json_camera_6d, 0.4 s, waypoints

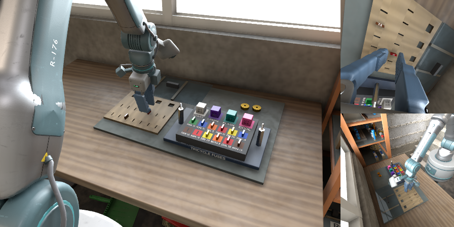R -71 -36 887, 4 67 74, 33 -71 62, 24. Base. Camera 559, -4 -80 -60
{"arm": {"position": [-0.071, -0.036, 0.887], "rotation": [-0.942, -0.220, 0.252, 0.332, -0.712, 0.619], "gripper": 0.024}, "base": [0.000, 0.000, 0.000]}

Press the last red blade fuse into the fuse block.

{"arm": {"position": [-0.069, -0.035, 0.890], "rotation": [-0.893, -0.244, 0.377, 0.433, -0.694, 0.576], "gripper": 0.024}, "base": [0.000, 0.000, 0.000]}
